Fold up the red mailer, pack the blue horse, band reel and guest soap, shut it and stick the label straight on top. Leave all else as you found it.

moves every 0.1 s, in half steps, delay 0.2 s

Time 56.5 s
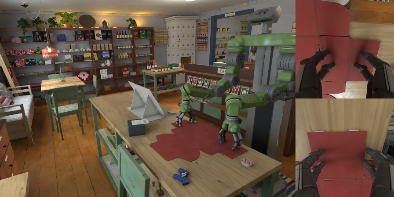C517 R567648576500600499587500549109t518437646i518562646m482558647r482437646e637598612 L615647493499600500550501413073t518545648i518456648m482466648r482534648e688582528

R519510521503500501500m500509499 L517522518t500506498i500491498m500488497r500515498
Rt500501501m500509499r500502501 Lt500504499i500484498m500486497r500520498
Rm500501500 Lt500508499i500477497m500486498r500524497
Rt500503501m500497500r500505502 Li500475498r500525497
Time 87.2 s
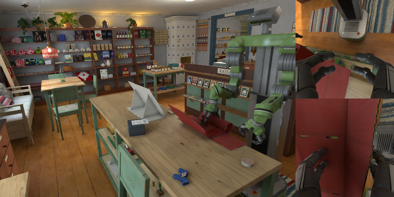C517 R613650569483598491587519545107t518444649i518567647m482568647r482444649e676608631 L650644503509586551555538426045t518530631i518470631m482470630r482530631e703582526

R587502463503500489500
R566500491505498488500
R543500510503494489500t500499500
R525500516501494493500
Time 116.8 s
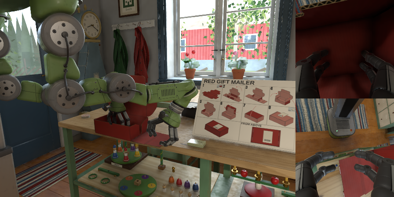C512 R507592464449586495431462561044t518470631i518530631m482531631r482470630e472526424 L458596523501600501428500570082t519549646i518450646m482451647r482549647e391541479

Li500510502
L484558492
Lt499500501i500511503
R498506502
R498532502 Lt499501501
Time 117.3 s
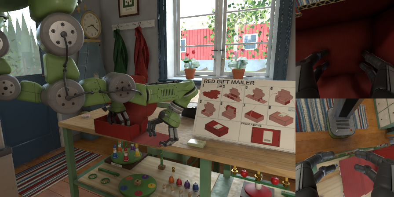C512 R507592463449586496431462561044t518470631i518530631m482531631r482470630e472526424 L458596523502600501428500570083t519549646i518450646m482450646r482549646e391541479

R496556504500502498500 Lr500489502
R490548506 Li500512503
R484526510 Lm500502501
R470512520
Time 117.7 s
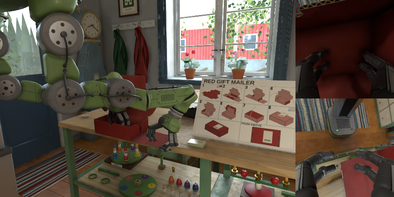C512 R506599464449586496431462561044t518470631i518530631m482531631r482470630e472531424 L458596523501600501428500570083t519549647i518450646m482451646r482549646e391541479

R460500527 Li500512503r500488502
R466474521
R480446516
R490430526
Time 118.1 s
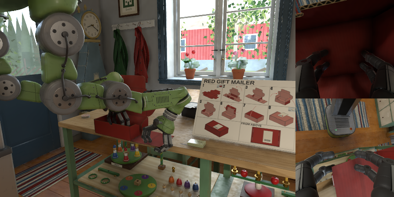C512 R500600468450586496431462561044t518470631i518530631m482530630r482470630e469533425 L458596523501600501428501570083t519549647i518450646m482451647r482549646e391541479

R491428536500498500500e518454532
R487440534502496490500r500501500e500480522 Lr500488502
R480456526506496478500e476506506 L482560492e506512508
R474472518508496470500r500502500 Li500513502
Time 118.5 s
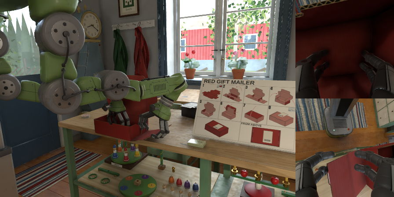C512 R498585473451587496430463561044t518470631i518530631m482530630r482468631e467524426 L458596523501600501428501570083t518549647i518450646m482451647r482549646e391540479

R472476518509494466500
R466474521507494466500r500503500 Lt499500499
R458470529507496466500 Lm500501500
R443468541505498466500r500503499
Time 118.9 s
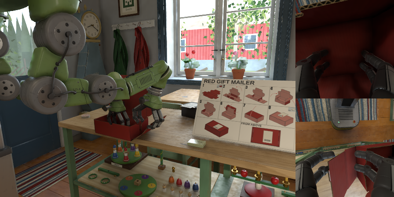C512 R494578477472596500420477556044t518470631i518530631m482530630r482468631e457527422 L458596523501600501428501570083t518549647i518450646m482451647r482549646e391540479

R433458553504498468500 Lt501500500
R421468559504498480500
R415484561
R417500555506500502500
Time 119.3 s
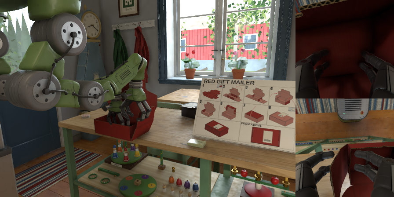C512 R481572485495600502416495554044t518470631i518530631m482530630r482469631e446531418 L458596523502600501428501570083t518549646i518450646m482451647r482549646e391540479

R427514545510500506500 Li500514502
R446534531512500510500
R464552519508500510500r500504499
R484536510506498506500r500504499
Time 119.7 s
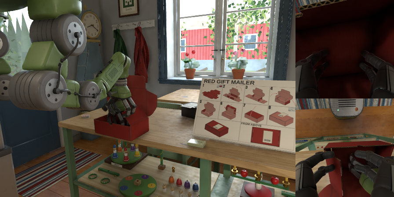C512 R464574496494599508416490554044t518470631i518530631m482530630r482468631e442533419 L458596523502600501428501570083t519549646i518450646m482451647r482549646e391540479

R496518504 Li500515502m500502499
R500510500500500502500r500502500
hold
Rr500501501 L484556492496498506500t500501501i500514503m500497501r500489503
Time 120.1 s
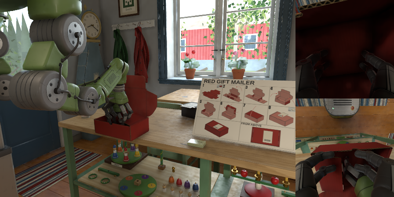C512 R461578497491599511416487553044t518470631i518530631m482530630r482471629e442536418 L458596523502600501428501570083t519549646i518450646m482453646r482549646e391540479

L486526492492496498500t500507501i500507504m500491501r500496504
Rr500500502 L492484494484494488500t500512500i500500504m500486500r500504504
Rr500499502 L496450494478492476500t500515500i500490503m500484500r500512504
Rr500498502 L498424494474488468500i500482498r500515500e484484528
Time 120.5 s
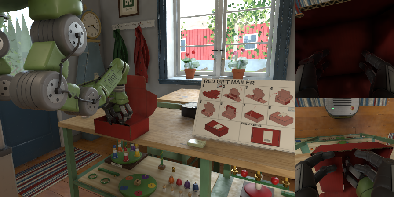C512 R462578498491599510416487553045t518470631i518530631m482530630r482472630e442536418 L458594523505600497427506568085t519555647i518455650m482445647r482549649e389540479

Rr500497501 L496428490473486466500t500507500i500484497m500494500r500512497
Rr500497501 L500448488473482466500t500502499i500490496r500507496
Rr500497501 L512472486472482470500
L524492482474484474500t500499500m500496499
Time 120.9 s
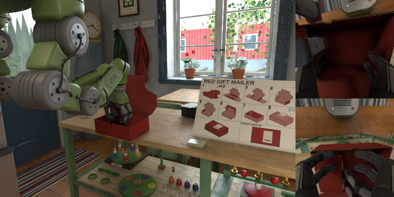C512 R462578498491599510416487553045t518470631i518530631m482530630r482471631e442536418 L459582522526595482426531559113t519567647i518438649m482436647r482563649e384539480

L526514482482490482500r500502499
Rr500498501 L522534482490496490500m500499500r500501500
L512544486
L502548490
